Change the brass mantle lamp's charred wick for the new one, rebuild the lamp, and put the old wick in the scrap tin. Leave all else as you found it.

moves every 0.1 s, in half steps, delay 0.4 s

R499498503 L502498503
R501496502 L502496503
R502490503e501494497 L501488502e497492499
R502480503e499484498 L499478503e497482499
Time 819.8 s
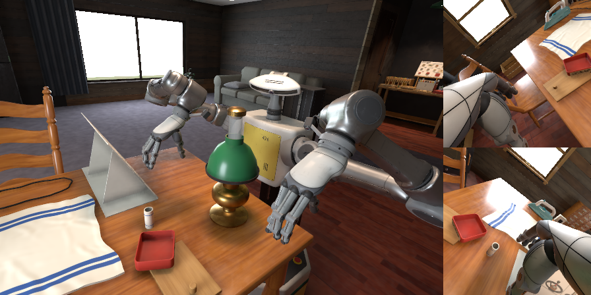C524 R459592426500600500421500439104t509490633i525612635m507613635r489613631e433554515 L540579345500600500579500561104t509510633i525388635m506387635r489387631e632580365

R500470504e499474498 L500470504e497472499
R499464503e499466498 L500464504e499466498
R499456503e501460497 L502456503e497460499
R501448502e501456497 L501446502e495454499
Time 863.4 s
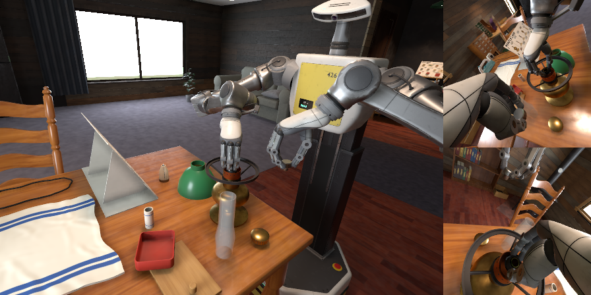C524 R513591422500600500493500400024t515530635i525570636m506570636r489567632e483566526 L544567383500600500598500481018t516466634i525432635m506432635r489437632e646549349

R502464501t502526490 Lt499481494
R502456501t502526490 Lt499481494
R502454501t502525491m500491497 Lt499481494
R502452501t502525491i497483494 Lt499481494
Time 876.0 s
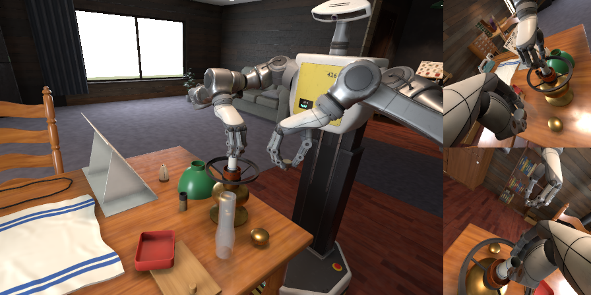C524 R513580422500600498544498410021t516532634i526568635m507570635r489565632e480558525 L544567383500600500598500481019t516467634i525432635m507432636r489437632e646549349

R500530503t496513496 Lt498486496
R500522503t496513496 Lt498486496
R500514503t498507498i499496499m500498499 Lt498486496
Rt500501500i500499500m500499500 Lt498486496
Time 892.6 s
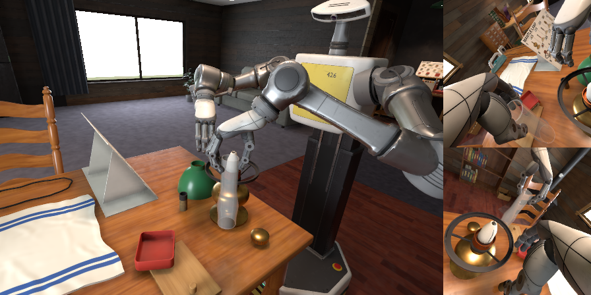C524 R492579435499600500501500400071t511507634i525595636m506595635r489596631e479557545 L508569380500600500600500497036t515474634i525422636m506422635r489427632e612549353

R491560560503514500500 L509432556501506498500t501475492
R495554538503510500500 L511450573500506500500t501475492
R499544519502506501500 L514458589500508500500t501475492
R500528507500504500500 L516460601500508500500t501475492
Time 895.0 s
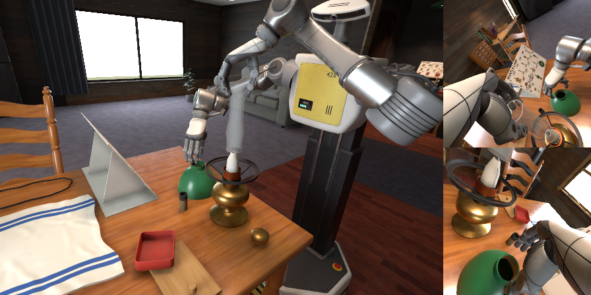C524 R481605463500600500474500403071t511507634i525595636m506595635r489596631e492567575 L513532422500600500598500481036t515474634i526423635m507422635r489427632e590526360

L502534501t500474492
L504542501t500474492
L504546501t500474493
L504546501t500474493
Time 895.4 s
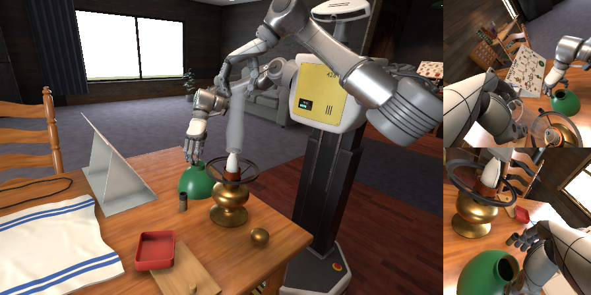C524 R481605463500600500474500403071t511507634i525595636m506595635r489596631e492567575 L513533422500600500598500481036t514474634i526423635m507422635r489427632e590527360

L503538500t500474492
L503528500t500474492
L503516500t500474492
Lt500474492
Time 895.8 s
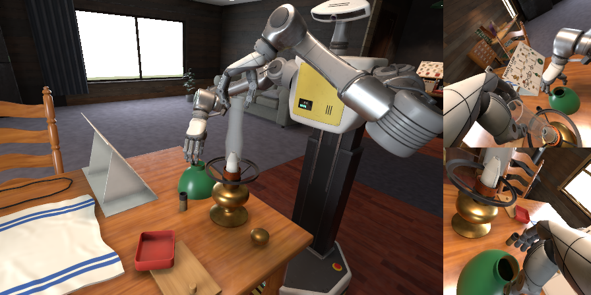C524 R481605463500600500474500403071t511507634i525595636m506595635r489596631e492567575 L513541422500600500598500481036t515474634i526423635m507422635r489427632e591533360

Lt500474492
Lt500474492
Lt500475493
L506500499t500475493
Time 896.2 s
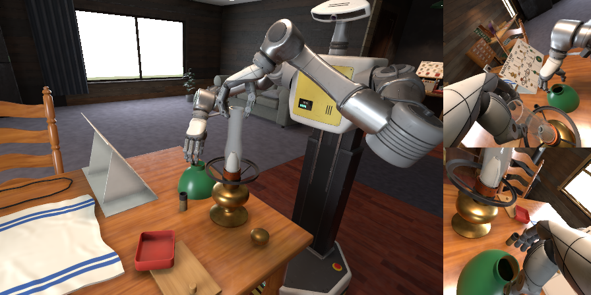C524 R481605463500600500474500403071t511507634i525595636m506595635r489596631e492567575 L513548422500600500598500481036t514474634i526423635m507422635r489427632e593538359

L506502499500502500500t500474492
L506506499500508500500t500474492
L504508501500514500500t500474492
L504510501500516500500t500475492
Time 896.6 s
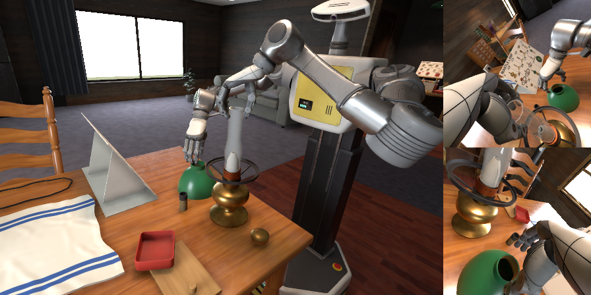C524 R481605463500600500474500403071t511507634i525595636m506595635r489596631e492567575 L513548422500600500598500481036t514474634i526423635m507422635r489427632e593538359

L503510500500516500500t500475492
L503508500500512500500t500475493
L503508500t500475493
Lt500475493
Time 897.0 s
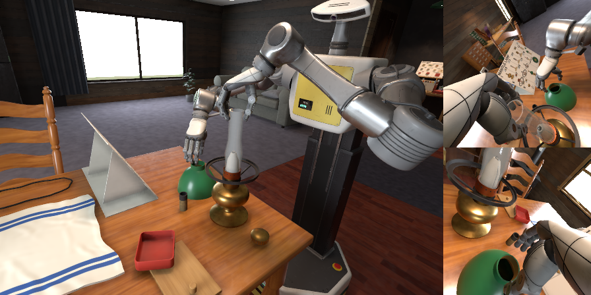C524 R481605463500600500474500403071t511507634i525595636m506595635r489596631e492567575 L513550422500600500597500474036t515474634i526423635m507422635r489427632e594539359

L504502501t500474493
Lt500474493
Lt500474492
Ri500499500m500499500r500498500 Lt500479494i498513497m500507498
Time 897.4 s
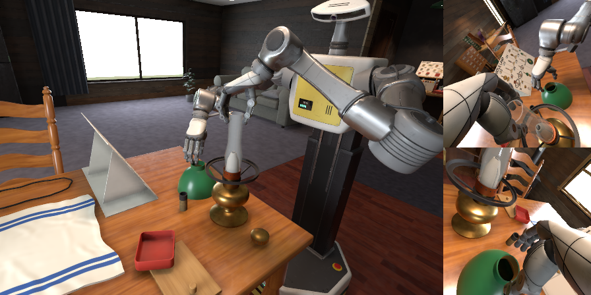C524 R481605463500600500474500403071t511507634i525595636m506595635r489596631e492567575 L513552422501600500595499468036t514474634i526423635m507422635r489427632e595541359

R502506501t501503500i500497500m500497500r500496500 Lt500492498i499505499m500503499
R502516501t500505500m500498500 Lt500501500i500499500m500499500
R502526501t500499500i500500499r500499500 L503498500r500499500
R500530500t500500499i500499500m500499500 Li500499500m500499500r500498500
R502528501t500506499i500496500m500497500 Lt500500499m500499500
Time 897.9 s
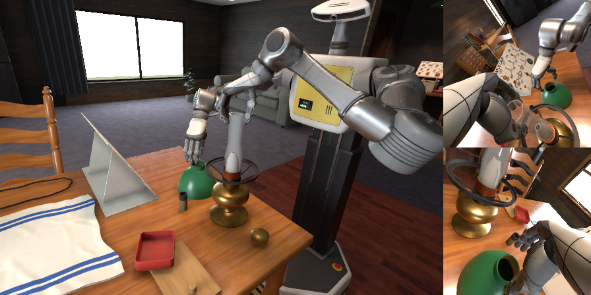C524 R481605463500600500474500403071t511507634i525594636m506594635r489595631e492567575 L514553422500600500595500468036t514475634i526423635m507422635r489427632e595541359

R503522500t500499500i500498500m500499500r500499500 L503496500t500501500i500498500m500498500r500497500
Rt500501500i500496500m500497500r500495500 L503484500t499506500i500494500m500495500r500494500
R503502500t500502500i500494500m500494500r500492500 L503468500t499504500i500497500m500498500
Rt501508500i500491500m500490500r500490500 L504452501t499505500i499496500m500496500r500492500
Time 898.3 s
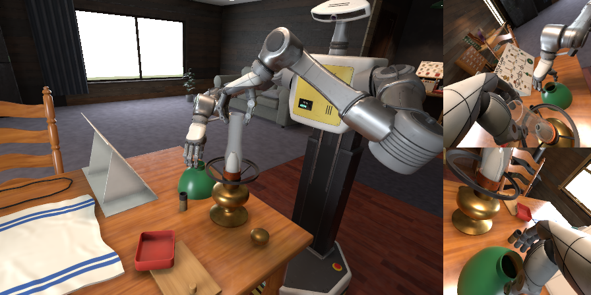C524 R481611463501600500474500403067t512509634i525592635m506592635r489592631e493570575 L513553422500600500595500468040t514477634i526421635m507420635r489426632e595541359

Rt502510500i500495500m500495500r500495500 L504442498t499506500i499495500m500494500r500491500
Rt500499500i500501500m500495500r500495500 L501452486500498500500t499508500i499491500m500490500r500489500
Rt500508499i500495499m500498499 L498472469500496500500t498510500i500490500m500489500r500489500
Rt501519497i499488498m500494498 L493504448500494500500t499507500m500493500
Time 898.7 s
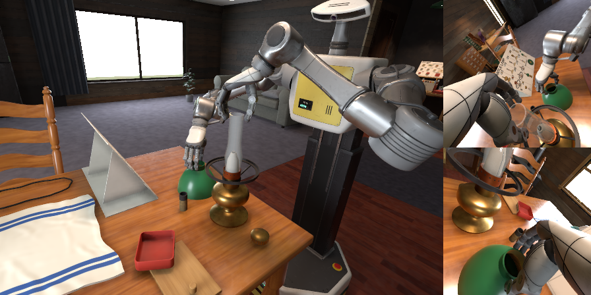C524 R481613463500600500474500403057t512513634i525586635m506587635r489586631e494572575 L513548422500600500595500468048t513481634i526416635m507417635r489420632e594539359

R503496500t502530494i499484497m500492498 L491532431502492501500i500497500m500498500
R503482500t502529494 L490556419502490501500
R503464500t502529494i498483497m500490498r500497500 L494568414499488502500
R504440498t502528494m500489498 L503578418499486502500
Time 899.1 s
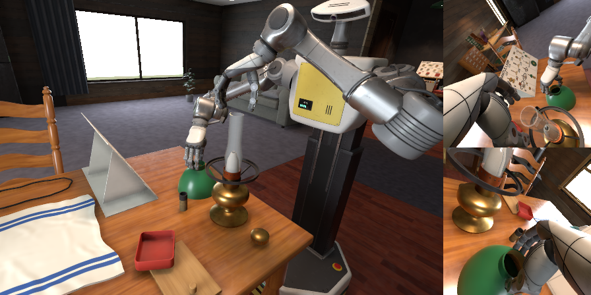C524 R481613463500600500474500403052t513515634i525583635m506584635r489580631e494572575 L513541418500600500595499470069t512491634i525406635m507405635r489406632e594533358

R504422498499498502500t502528494 L515582425499484502500
R503406500t502529494 L533586435499484502500
R503396500500496500500t502529493 L550588445497482500500
R503390500t502529493 L568586461498482499500
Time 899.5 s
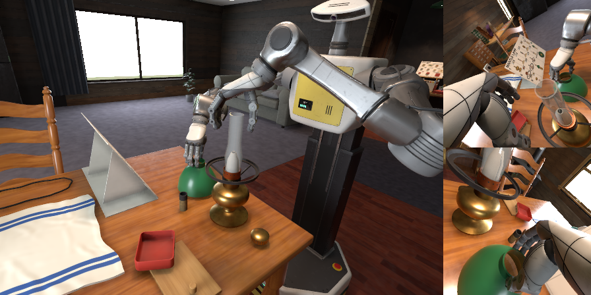C524 R481609463500600500474500403050t513517634i525583635m506584635r489578631e494570576 L511553401500600500597500477072t511493634i525405635m507405635r489404632e602540355

R504386498500496500500t502529493e470440480 L578582475500482500500
R505384496500496500500t502528494m500489497 L578584488500484500500
R504384498501494498500t502528494i498482497 L572592496500484500500
R502384497501494498500t502528494 L558600502500484500500
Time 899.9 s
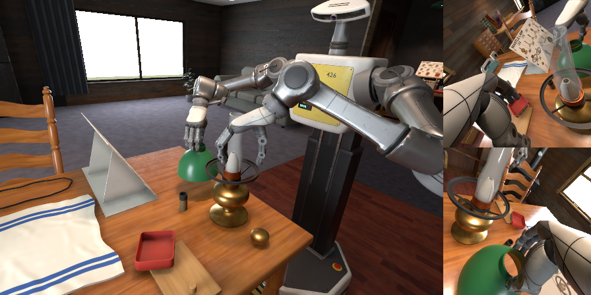C524 R481590463500600499476499403050t513517634i525583635m506584636r489577631e488560575 L518571388500600500599500489072t511493634i525405635m507405635r489404632e617551352

R504386495500494500500t502528494 L542606511500484500500
R505386494500496500500t501528493 L525610516498486499500
R507384493500496500500t501528493 L513612519498488499500
R509384491500494500500t501528493 L505602521500490500500
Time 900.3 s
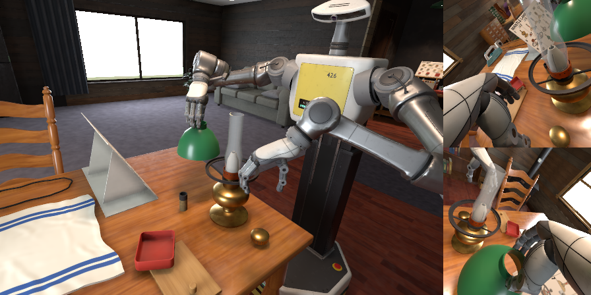C524 R482566463500600500479500402050t513517634i525583635m506584636r489577631e483546572 L533590386499600500600501501072t511493634i525405635m507405635r489404632e636562353

R510386490500494500500t501528494 L498588520500492500500
R513388485500494500500t501528494 L494566518500494500500
R517390483500494500500t501528494 L495546514
R522402476t501528494 L498522506499498502500
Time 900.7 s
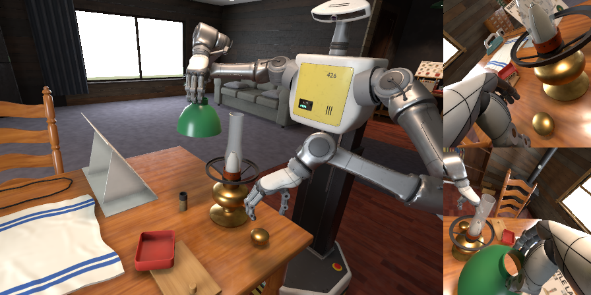C524 R483543461500600500482500402050t513517634i525583635m506584636r489577631e479533566 L538613389500600500599500511072t511493634i525405635m507405635r489404632e644577360

R527418470500496500500t501528494 L502508501
R535448456500496500500t501528494
R544476443500496500500t501528494
R556492430500496500500t501529494
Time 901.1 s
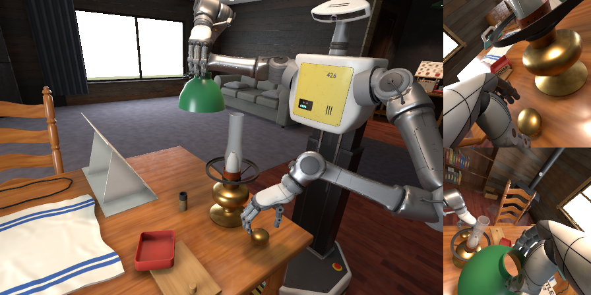C524 R485521458500600500487500401050t513517634i525583635m506584636r489577631e476520557 L536626392500600500599500515072t511493634i525405635m507405635r489404632e645587367

R563496420497496500500t501529494
R570498415497496500500t501529494
R570500415t501529493
R564502423500496500500t501529493
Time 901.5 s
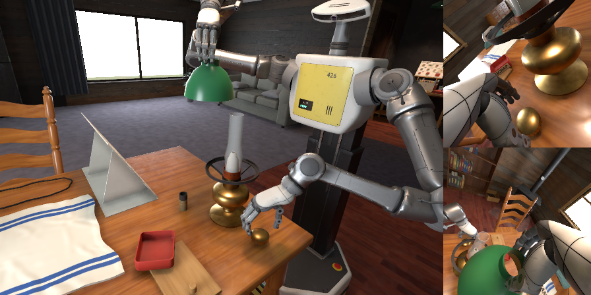C524 R493512448500600501489501401050t513517634i525583635m506584636r489577631e474512544 L536626392500600500599500515072t511493634i525405635m507405635r489404632e645588368

R553508434t501529493
R537514455497498500500t501528493
R520518475t501528493
R509512494t501528493
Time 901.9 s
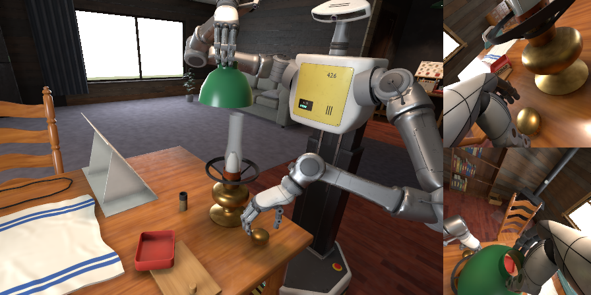C524 R507512430500600501492501400050t513517634i525583635m506584636r489577631e475509524 L536626392500600500599500515072t511493634i525405635m507405635r489404632e645588368

Rt500528494
Rt500528494
Rt500528494
Rt500528494
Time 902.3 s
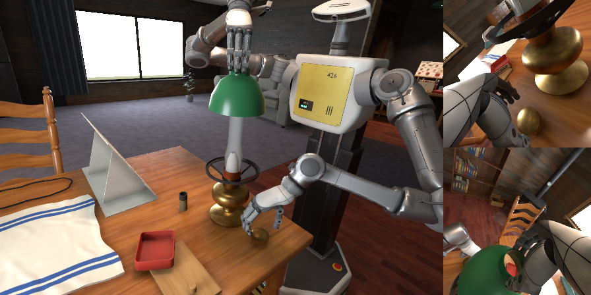C524 R514515421500600500493500400050t513517634i525583635m506584636r489577631e477509513 L536626391500600500599500515072t511493634i525405635m507405635r489404632e645588368

Rt500528494
Rt500529494 L499498504
R499498504t500529494
Rt500529494 L498496503
Rt500529493
R502496504t500529493 L500498503
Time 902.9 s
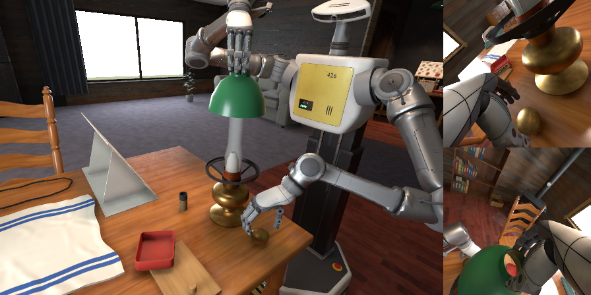C524 R514516421500600500493500400050t513517634i525583635m506584636r489577631e477510513 L536626391500600500599500515072t511493634i525405635m507405635r489404632e645588368

Rt500529493
R502502501501500498500t500528493
R500516500t500528493
R500534500500500497500t500528493
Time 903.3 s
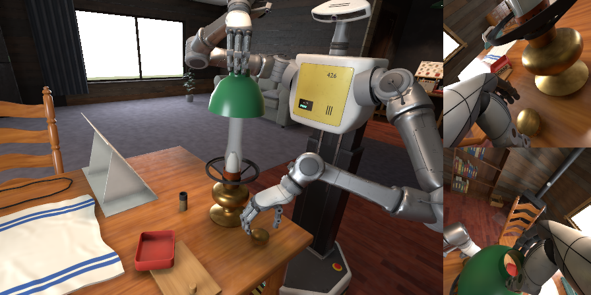C524 R513516422500600500493500400050t513517634i525583635m506584636r489577631e476510513 L536626392500600500599500515072t511493634i525405635m507405635r489404632e644588368

R499552502500500497500t500528494
R500568503t500528494
R500576503t500528494
R503580502t500528494
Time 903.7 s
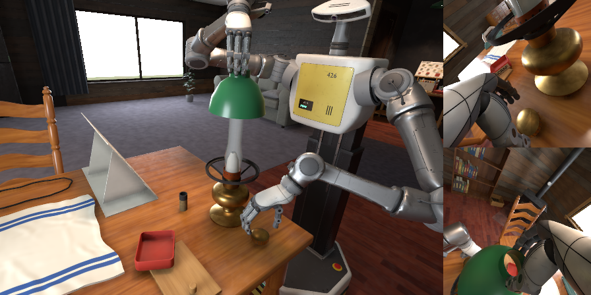C524 R513517422500600500493500400050t513517634i525583635m506584636r489577631e476511513 L536626392500600500599500515072t511493634i525405635m507405635r489404632e645588368

R503582502t500528494
R502582504t499528494
R502582504t499528494
R502578504t499529494
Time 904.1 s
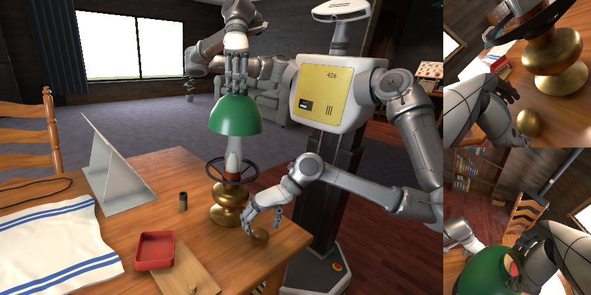C524 R513531421502600500493500400050t513517634i525583635m506584636r489577631e475520516 L536626392500600500599500515072t511493634i525405635m507405635r489404632e645588368

R502572501t499529494
R502562501t499529493
R502544501t499529493
R502526504t499529493
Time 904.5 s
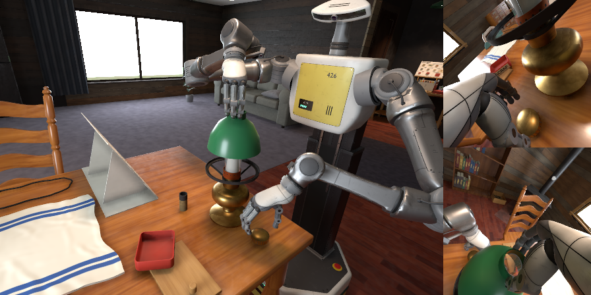C524 R513548421502600500493500400050t513517634i525583635m506584635r489577631e475532519 L536626392500600500599500515072t511493634i525405635m507405635r489404632e645588368

Rt499528493m501489497
Rt499528493
Rt499528493
Rt499528494
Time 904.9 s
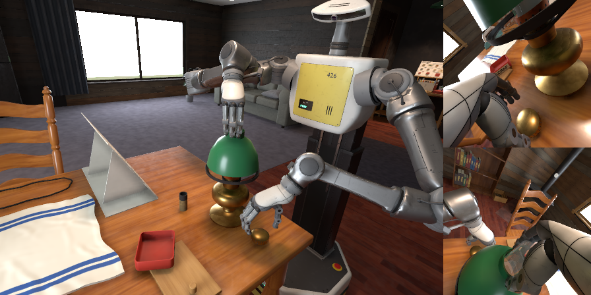C524 R513562421502600500493501400050t513517634i525583635m506584635r489577631e476542521 L536626392500600500599500515072t511493634i525405635m507405635r489404632e645588368

R502498501t499528494i498483497m500490497 L502502501t501497500i500503500m500503500r500502500
R500502500t499527494 L504512501t500496500i500501500m500501500r500504500
R500506500t499527494i499484497 L504524501t501488500i500506500m500503500
R502508501t499526495 L504536501t500499500i500502500r500501500
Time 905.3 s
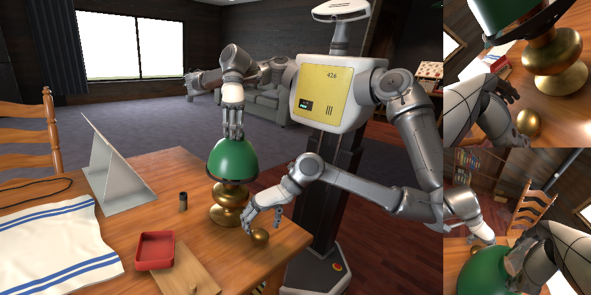C524 R513563422502600500493500400050t513517634i525583635m507584635r489577631e476543521 L536626392500600500599500515072t511493634i525405635m507405635r489404632e645588368

R500508503t499526495i498484497 L502538501t500494500i500505500m500503500r500501500
R500508503t499526495 L502532501t499504500i500499500m500501500
R500506503t499515498i499491499m500495499 L502520501t500498500i500503500m500503500r500503500
Rt500502500i500499500m500499500 L502508501t501496500i500505500m500506500r500506500
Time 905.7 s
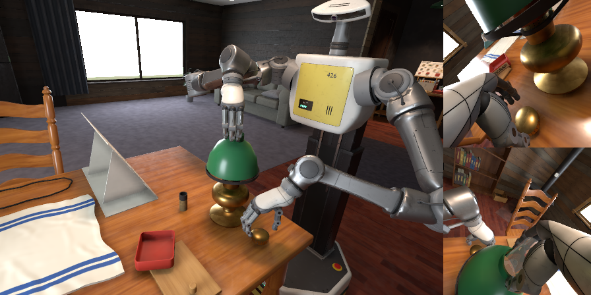C524 R513564421502600500493501400050t513517634i525583636m507584635r489577631e476543521 L536629392500600500599500515065t512488634i525407635m507407635r489407632e645589369

R503500502t500500499i500501500m500501500r500501500 Lt501493500i500509500m500509500r500509500
Ri500501500m500501500 Lt501496500i500505500m500505500r500506500
Rt500500499i500501500m500501500r500502500 Lt500498500i500501500m500501500r500505500
R502498501i500501500m500501500r500502500 Lt501487498i499505499m500502499
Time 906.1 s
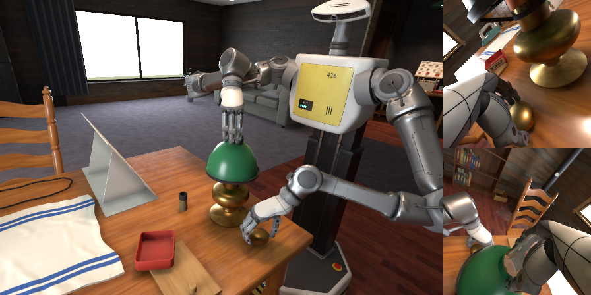C524 R513566421502600500493501400051t513516634i526583635m507583635r489577631e476545522 L536636392500600500599500515061t512487634i525410636m507409635r489409632e647592371

R502490501t499496501i500505500m500505500r500505500 L500490503t502477495i499511498m500505498
R502476501t499493501i500507500m500508500r500512500 L500476503t502473494i499514497m500507498
R500460503t498491501i499509500m500510500r500515500 L502454501500502500500t502476495i499515498m500508498
R500446503t499495500m500506500r500512500 L502434501t502476495i499518497m500511498r500502500
